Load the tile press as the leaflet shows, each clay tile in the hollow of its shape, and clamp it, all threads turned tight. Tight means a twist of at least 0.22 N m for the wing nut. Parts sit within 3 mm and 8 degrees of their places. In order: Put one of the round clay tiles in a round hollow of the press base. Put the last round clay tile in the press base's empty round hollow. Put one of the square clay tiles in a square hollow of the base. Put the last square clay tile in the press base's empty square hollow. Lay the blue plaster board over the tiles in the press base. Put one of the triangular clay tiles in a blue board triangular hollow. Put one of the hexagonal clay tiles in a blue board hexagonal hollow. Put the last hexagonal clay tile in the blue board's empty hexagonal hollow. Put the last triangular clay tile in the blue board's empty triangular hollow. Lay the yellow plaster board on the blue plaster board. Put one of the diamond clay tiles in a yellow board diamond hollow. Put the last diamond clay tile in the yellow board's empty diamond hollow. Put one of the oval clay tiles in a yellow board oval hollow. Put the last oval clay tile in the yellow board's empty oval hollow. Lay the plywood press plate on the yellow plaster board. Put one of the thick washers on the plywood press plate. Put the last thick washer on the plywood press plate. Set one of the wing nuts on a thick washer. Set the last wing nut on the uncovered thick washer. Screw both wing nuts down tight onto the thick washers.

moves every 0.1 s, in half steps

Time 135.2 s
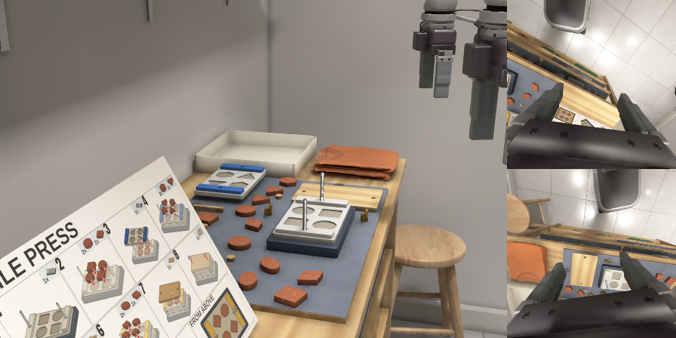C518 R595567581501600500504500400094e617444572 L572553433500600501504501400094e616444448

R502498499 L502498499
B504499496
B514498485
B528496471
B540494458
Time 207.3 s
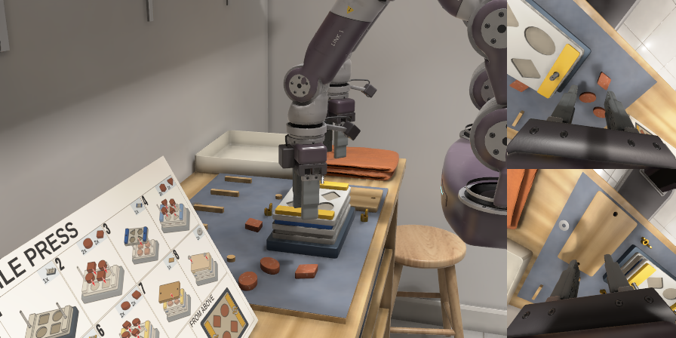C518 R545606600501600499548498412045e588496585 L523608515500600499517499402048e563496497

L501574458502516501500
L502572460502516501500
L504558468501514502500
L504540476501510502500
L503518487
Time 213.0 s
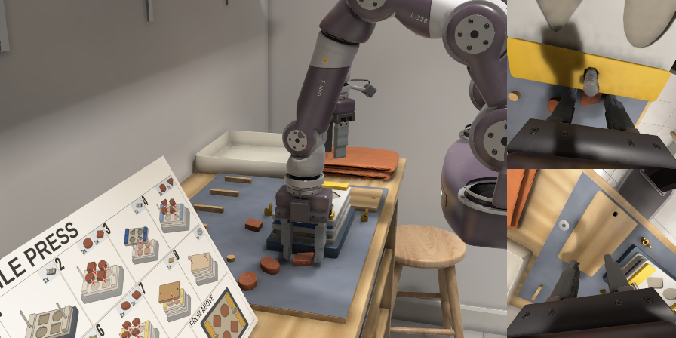C518 R545606600501600499548499412045e588496585 L523631519500600500596500472049e549510505

L502506499500500500479
L502500499
hold
hold
L502496499
L501482498
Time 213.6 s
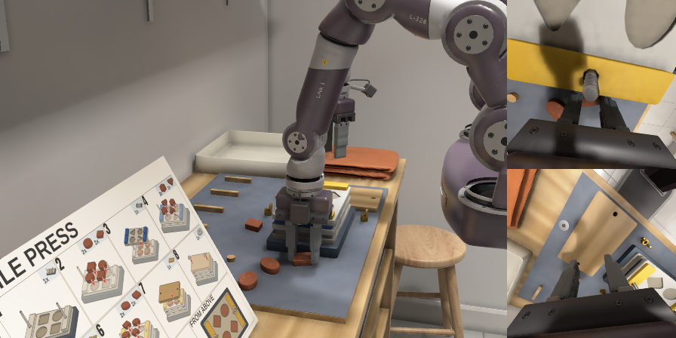C518 R545606600501600499548498412045e588496585 L523631519500600500596500472032e549511505

L502460499
L501428502500496500500
L501400504500492500500
L501390510500486500500
L502392522499480498500
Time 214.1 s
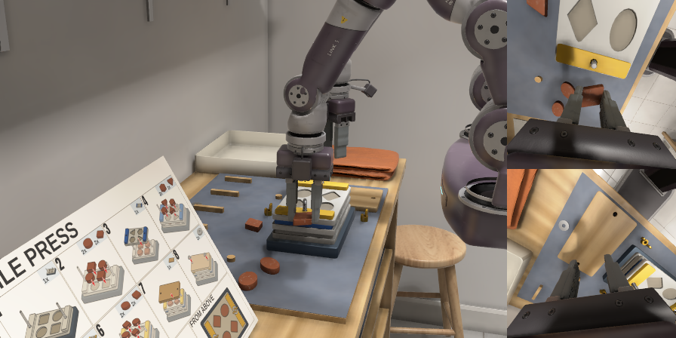C518 R546606600501600499548498412045e588496585 L523608521499600500598501479032e560499500

L499416550499466498500
L495450576499454498500
L494486586500452500500
L495514584502456499500
L497532569502464499500
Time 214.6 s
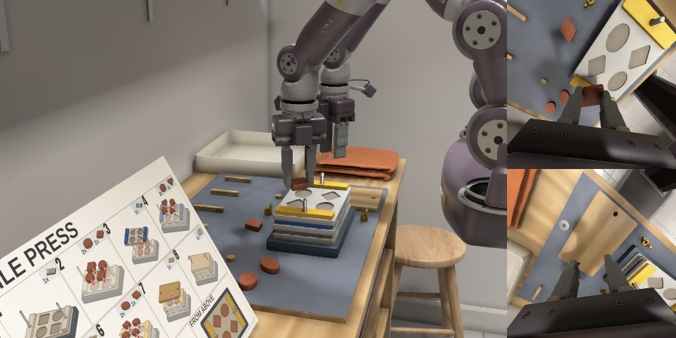C518 R545606600501600499548499412045e588496585 L522602540501600499598499518032e563498507

L500542554502472501500
L499540537502482501500
L500534525502490501500
L501520512
L501506504500498500500
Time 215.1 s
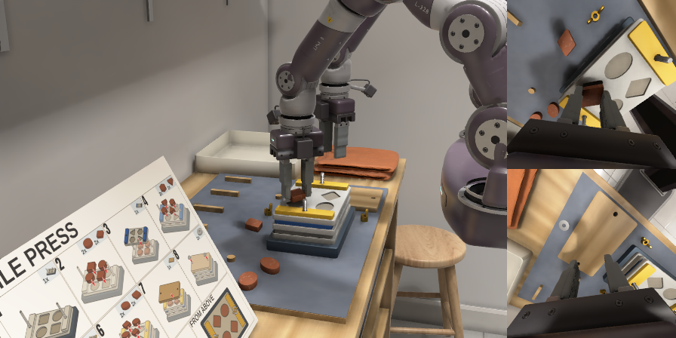C518 R545606600501600499548498412045e588496585 L521610548500600500596500529032e558504515

hold
hold
L501506498
L503514495
L501518496
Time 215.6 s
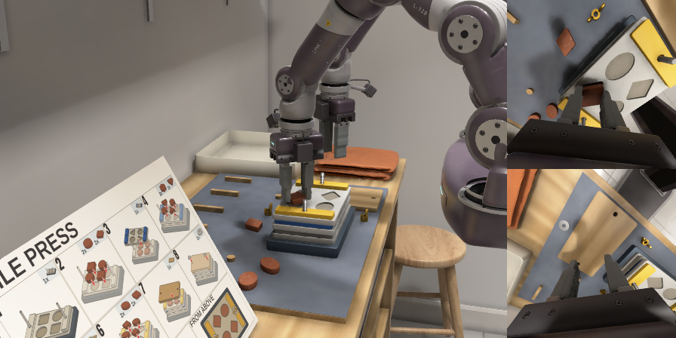C518 R545606600501600499548498412045e588496585 L521612547501600500596499530032e557505515

L501516498
L502510499
L502504499501500502510
L502502499500500500506
hold
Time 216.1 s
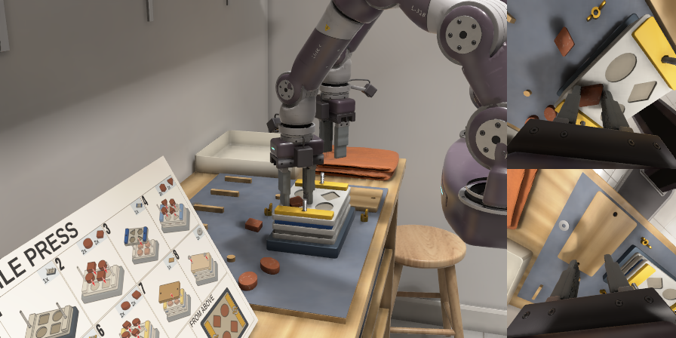C518 R546606600501600499548499412045e588496585 L521614548501600500596499530038e557507516

hold
R499498498 L501498498
R491496490500508500500 L499484498
R480492478500516500504 L498464494501502502500
R463490462500528500500 L492442479501508502500
R446488446500542500500 L482432457500518500510
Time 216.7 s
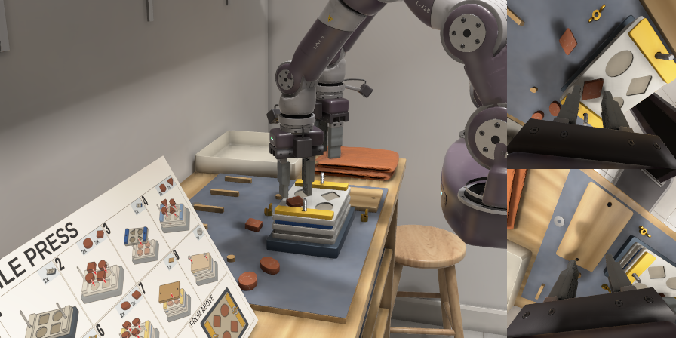C518 R541605596501600499537498407049e585496583 L520608546500600500596500527038e559503513

R428488432500556500500 L466450426499524498500
R417490421500564500500 L453472401499528498500
R412496416498570501500 L448488388500530500500
R412502416499572502500 L449498383498532501500
R422516425499564502500 L453512390498528501500
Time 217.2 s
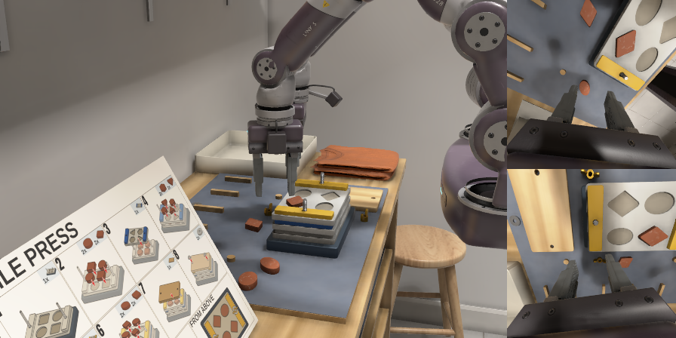C518 R519604576502600499480500402049e573503574 L508600522500600501600500502048e557499499

R431530435499552502500 L458526404498524501500
R443542447499540502500 L466546424498518501500
R453554455499532502500 L475562443498512501500
R459562463499526502500 L480572456498508501500
R465564470499520502500 L485574465499506502500
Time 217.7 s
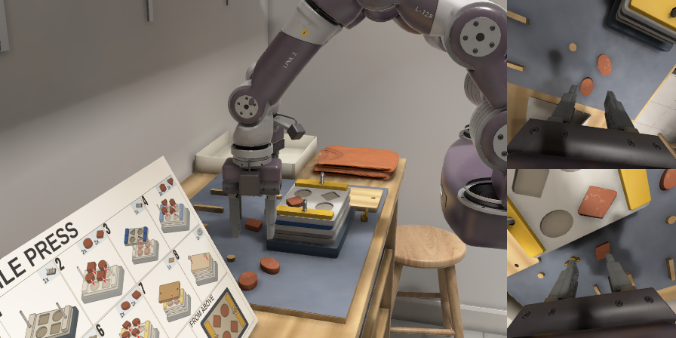C518 R504616562501600500446500416049e560518567 L499614503501600501599499487048e546506492

R475554476499512502500 L490564471499506502500
R486538485499506502500 L495546481
R494518493 L497522490
L501506498
R502500501500500500500
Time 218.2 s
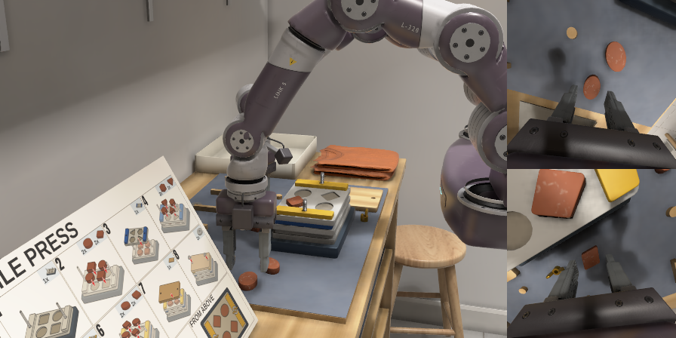C518 R500625558500600499441499420049e555526565 L497624498500600500599500484048e540513491

hold
hold
hold
hold
L502496501
hold
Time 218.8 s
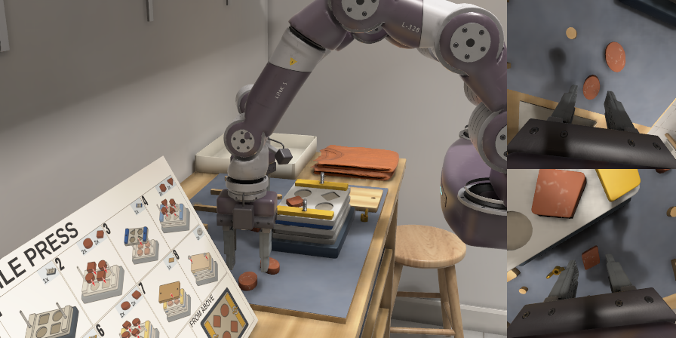C518 R500625558501600499441500420049e555526565 L497624498500600500599500484048e540512491

hold
L501498502
hold
hold
R502512501500502500500
R501524504
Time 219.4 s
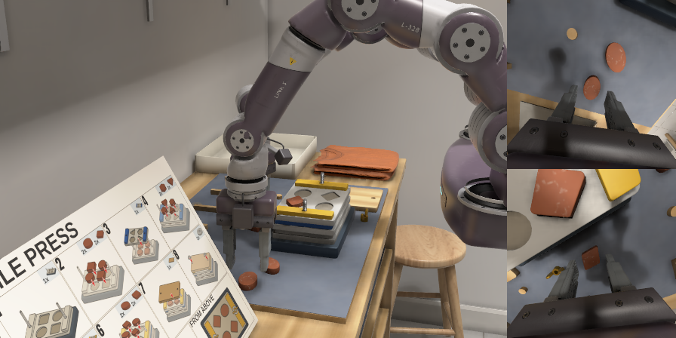C518 R500626558501600499440500420049e555526565 L497624498500600500599500484048e540512491

R501530504500502500500
R502530501
R502518499
R502506499501500502479
hold
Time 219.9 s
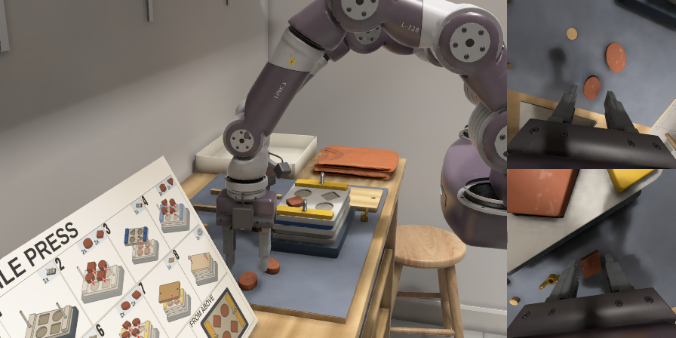C518 R500633559501600499439500420032e553530565 L497624498500600500599500484048e540512491

hold
hold
R502496501
R502482501
R502462501
R506432500500506500500
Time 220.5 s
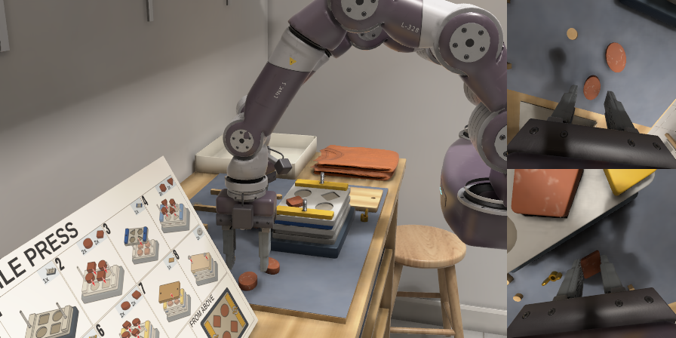C518 R500629559500600500439500420032e554528565 L497624498500600500599500484048e540512491

R515410500499512498500
R533408500499520498500
R558422499500530500500
R586452498499540498500
R607476499499548498500
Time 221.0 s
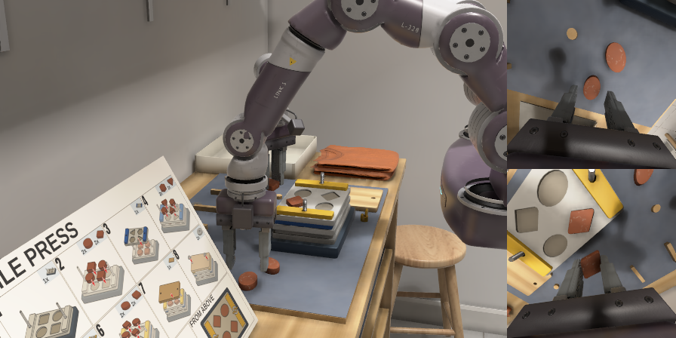C518 R511609558500600499423499436032e567510565 L497624498500600500599500484048e540513491

R603494500499546498500
R593502498499538498500
R580506498499530498500
R570510498499526498500
R556512500499520498500
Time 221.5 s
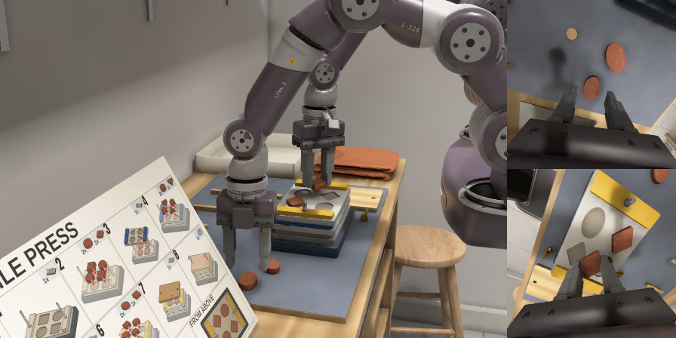C518 R534610558500600499406500465032e580500565 L497624498500600500599500484048e540513491

R543510499499512498500
R525504500500506500500
R508500500500502500500
hold
hold
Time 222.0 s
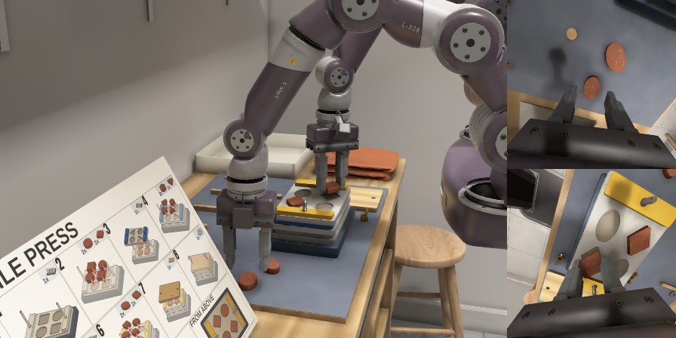C518 R540611558500600499404500471032e582499565 L497624498500600500599500484048e540513491

R502506501 L502512501
R502514499 L504526501
R502518499 L502532499
R502514499 L502528499
R502510499 L502518499
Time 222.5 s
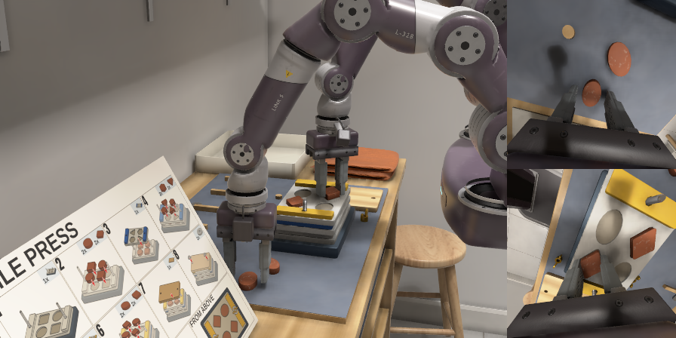C518 R540615558500600499404500470032e580501565 L497630498500600500599500484048e537517491

R502504501500500500510 L504506501500500500479
R502502501500500500506 L502500501
hold
hold
R500498500 L500496500
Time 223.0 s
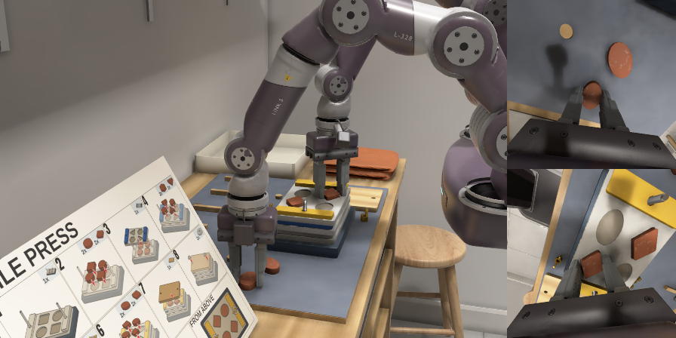C518 R540615558501600500404501470038e579501565 L497631498500600500599500484031e537517491

R500484500 L502480499
R501466504500496500500 L505458503
R507450519500486500500 L520428520500502500500
R510444539500474500500 L533406539500504500500
R513456571500462500500 L542392551500504500500
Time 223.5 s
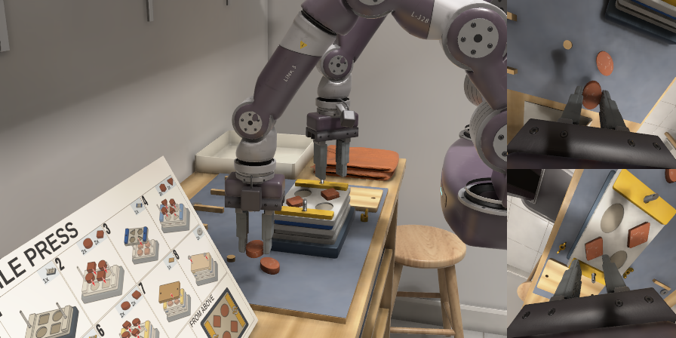C518 R540605563501600499409500458038e585496567 L501615503499600500598501482031e545508492

R516474599502452499500 L548392558499504498500
R518492615502448499500 L561416573499506498500
R518500617502448499500 L573444588501508498500
R518508609502456499500 L582472598501508498500
R517512595504464499500 L582490600501508498500
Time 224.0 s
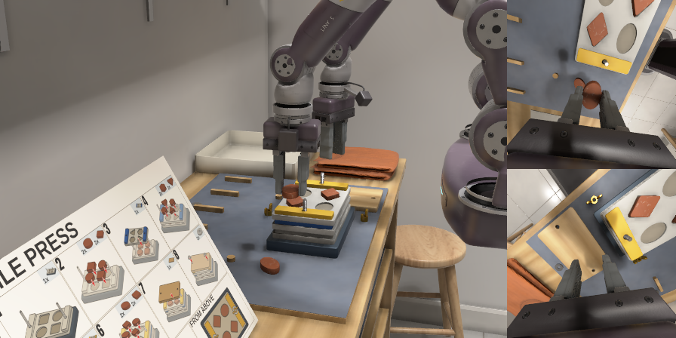C518 R544604592501600499436499423038e589494580 L519599525499600499597501476031e563495499

R512512569504476499500 L579504595501508498500
R507510542502486499500 L571512583501508498500
R503506520502494499500 L554526562502506499500
R502502506502498499500 L539542546
L526546526504502499500
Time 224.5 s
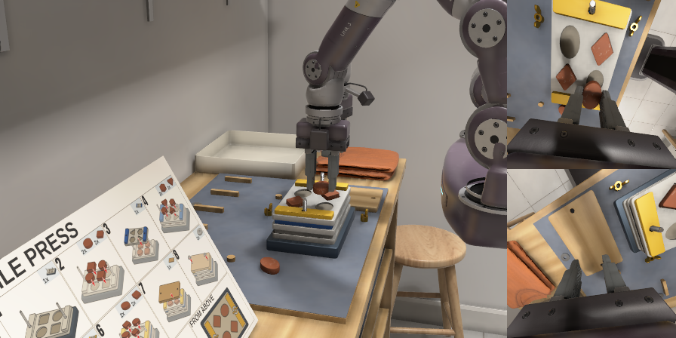C518 R545606600501600500443500418038e588496585 L534606542500600499596500472031e568497509

L514540513
L507526504
R502498499 L504508499500500500500
hold
L502498499
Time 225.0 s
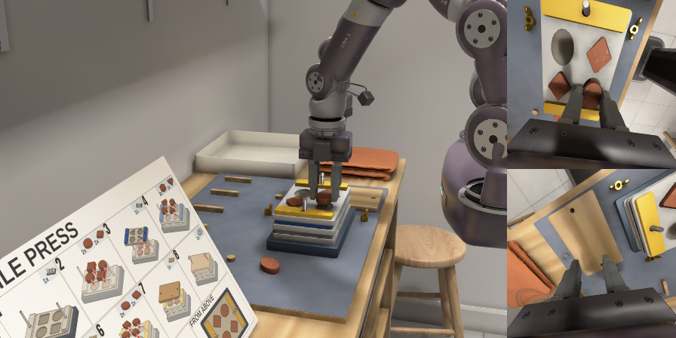C518 R545606600501600500443501418038e588496585 L535610543500600500596500471031e566500512

hold
hold
R501498498 L499500498
R501498496
hold
L501498498
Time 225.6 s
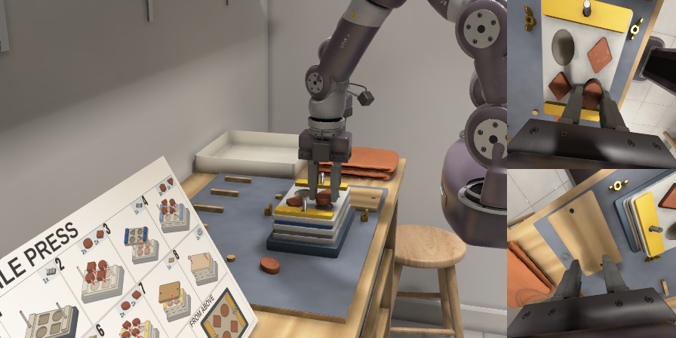C518 R545606599501600500443501418038e588496585 L535610543500600500596500471031e566500512

hold
hold
L503506497500502500500
L503512495
L503514495
L501514498
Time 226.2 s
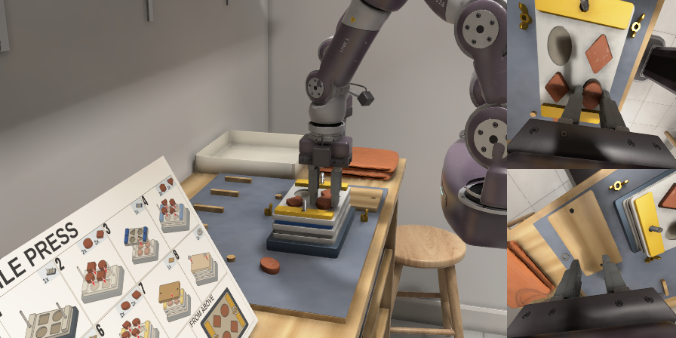C518 R545606600501600500443501418038e588496585 L535613543500600500595500470031e565501512

L502510499
L502506499502500499510
L502502499502500499506
L501500498500500500500
hold
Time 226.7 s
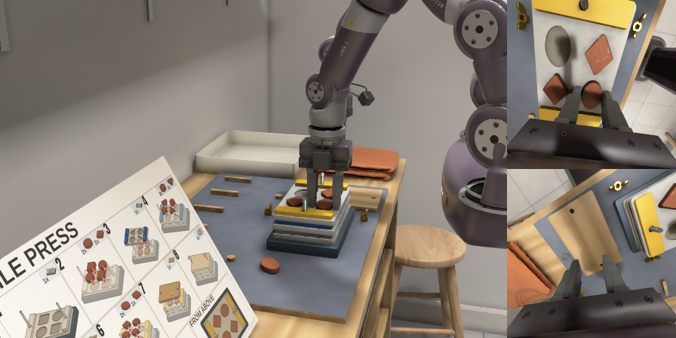C518 R545606600501600500443501418038e588496585 L535614543500600500595500470037e564502513

L501496498
L501482498
L499464496
L488454485500490500500
L472454466500480500511
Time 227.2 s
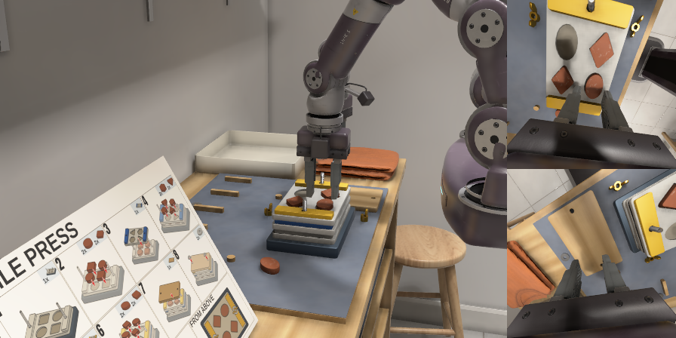C518 R545606600501600500443501418038e588496585 L533607541500600501597500475037e566499510

L449470441500464500500
L431488419498450501500
L419498405498442501500
L419502404498442501500
L431518417498450501500
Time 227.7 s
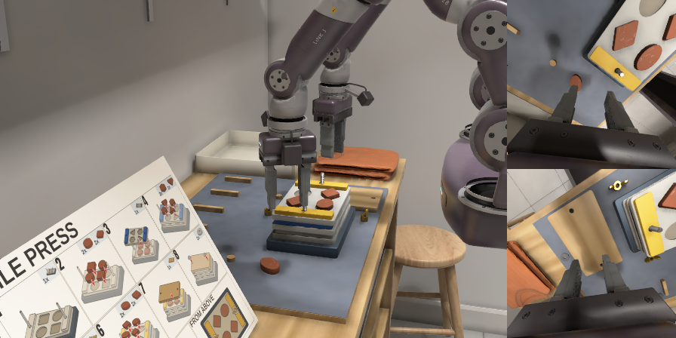C518 R545606599501600500443501418038e588496585 L513605519501600501598499521048e559498499

L446538436499460502500
L469564461499476502500
L487578483498490501500
L497570497
L500552500
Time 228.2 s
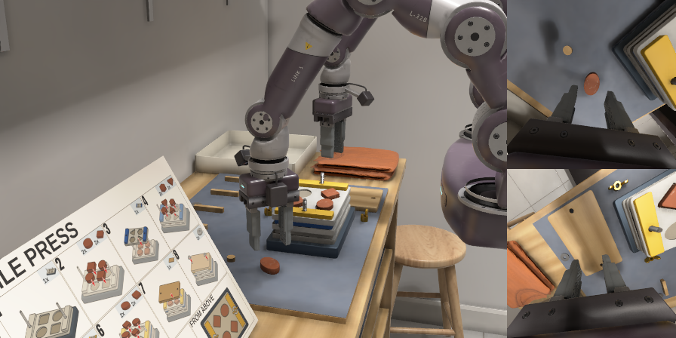C518 R545606599501600500443501418038e588496585 L507622512502600500594498535048e547508498

L504528499
L504508499501500502500
L502500499
hold
L502502499
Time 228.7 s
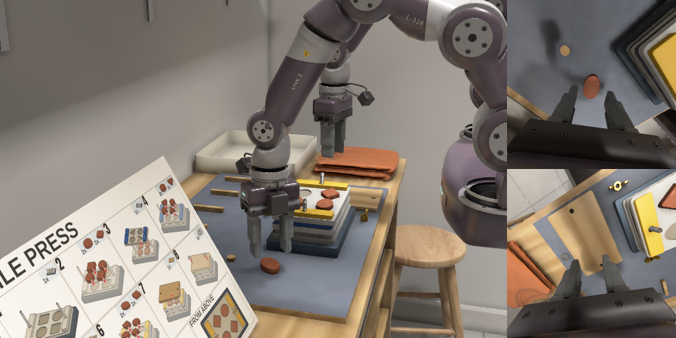C518 R545606599501600500443501418038e588496585 L507624512501600500594499535048e545510499

L501512502499498502500
L499524504
L499530502
L500528500500498500500
L502518499
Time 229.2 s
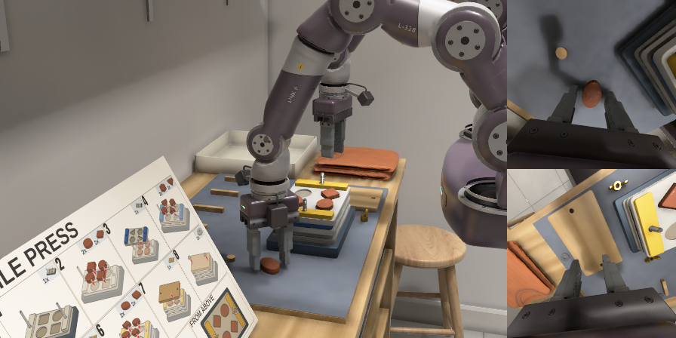C518 R545606599501600500443501418038e588496585 L507631513500600499593500537048e542514500

L502506499501500502479
L502500499
hold
hold
R502498501 L502496499
R505498511 L502480499
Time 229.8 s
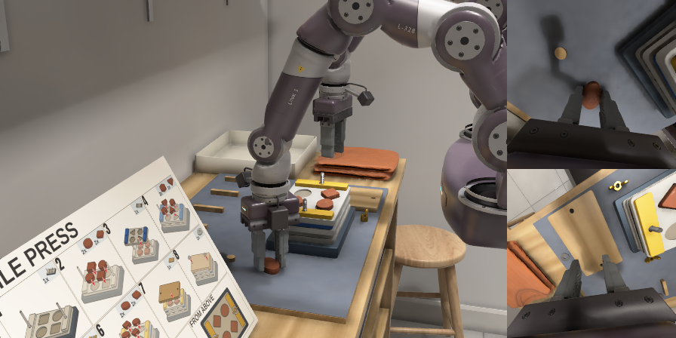C518 R545606600501600500443501418038e588496585 L507631513499600499593501537031e542515500

R510498522 L502458499
R514498538 L505424503500504500500
R519498549 L506400509499510498500
R518498545 L511396526499518498500
R513500532 L519410549499526498500
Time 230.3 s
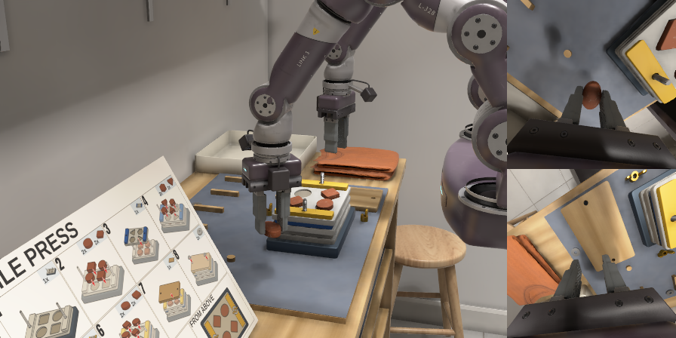C518 R549606609501600499443500418038e589496589 L508611515499600500595501530031e552503498

R507500517 L529440579499536498500
L538472604499542498500
L543490617502544499500
L545498616502544499500
L539506601502538499500
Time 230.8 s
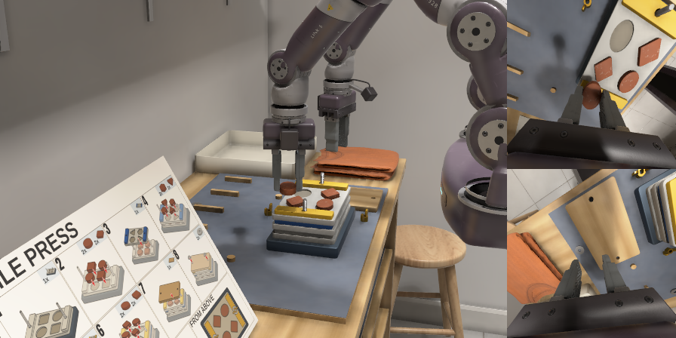C518 R549606611501600500443501418038e589496590 L518603541499600499600501494031e560501510

L533512584502530499500
L527520570502522499500
L524524560502518499500
L521524548502514499500
L516522537502510499500
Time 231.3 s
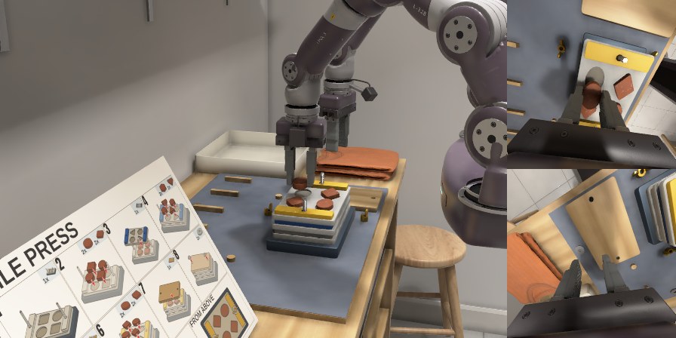C518 R549606612501600500443501418038e589496590 L525608560500600499596500474031e560507521

L509512520
hold
hold
hold
hold
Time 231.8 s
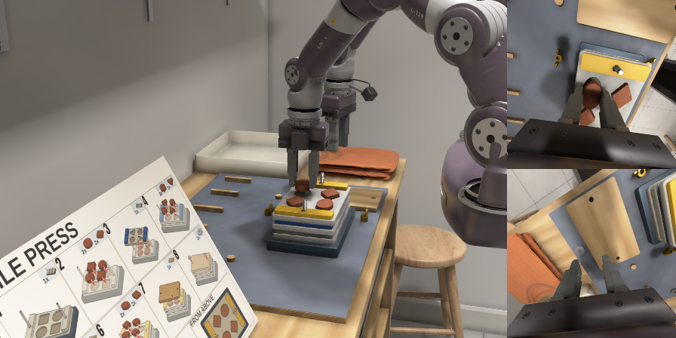C518 R549606612501600500443501418038e589496590 L526610563500600500596500472031e560508523

hold
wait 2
L501506498500502500500
L501512498500504500500
L501516498
L502514499
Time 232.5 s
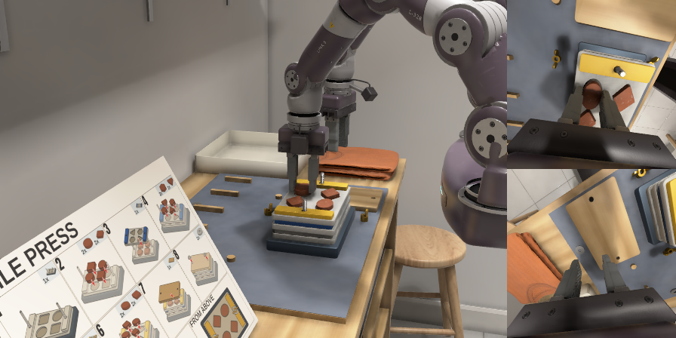C518 R549606612501600500443501418038e589496590 L526613562500600499595500470031e560509523

L502510499502500499500
L501504498502500499510
L501500498500500500506
hold
hold
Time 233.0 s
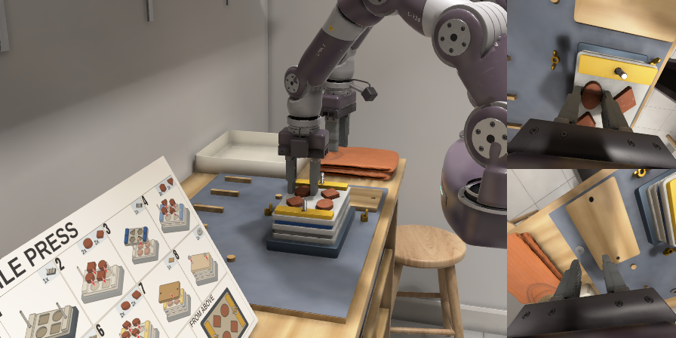C518 R549606612501600500443501418038e589496590 L526614563500600500595500470037e559510524

R499498498500498500500
R495502497500488500500
R488506495500474500500
R478514493498456501500
R469518494497440503462 L501496498
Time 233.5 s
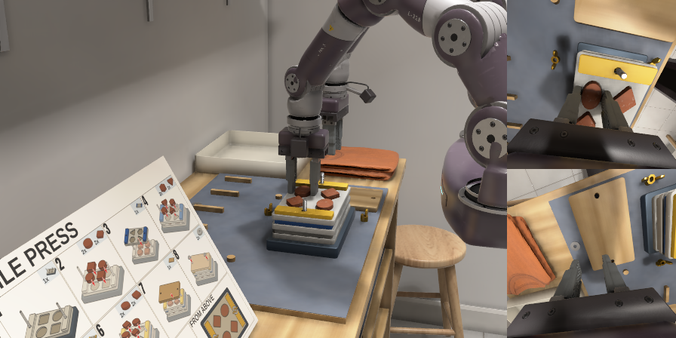C518 R545609611501600499465499406038e587498591 L526614563500600500595500470037e559510524

R465522493497428503500 L501482498
R464524491497424505500 L506466500
R464524491497424505500 L531458515504500499500
R465522493498424507500 L561456534508500498500
R463522493498424507500 L587456547510500497500
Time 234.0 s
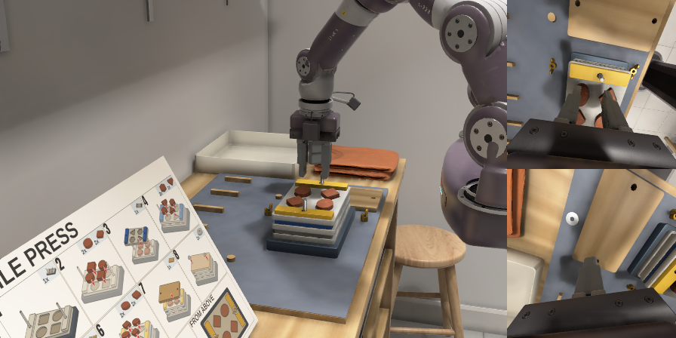C518 R535615609499600495534496406000e579504593 L534605568501600504595500470037e564505522

R463524491498424507500 L600458556511500495463
R463524491498424509500 L605474559513500495500
R463524491498424509500 L607490561513500495500
R465522493498426509500 L600512556511500495500
R467520494500432508500 L587530549511500495500
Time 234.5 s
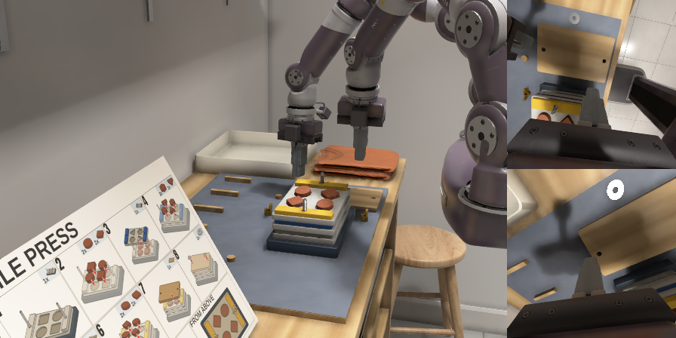C518 R525622608497600491586498450000e571512595 L561603583504599513595500470000e578501525

R474516495500448508500 L575548540509500496500
R484508494500466506500 L560556532507500496500
R493502496499482504500 L550564524505500497500
R499500498501494502500 L543568522
L531558515504500499500
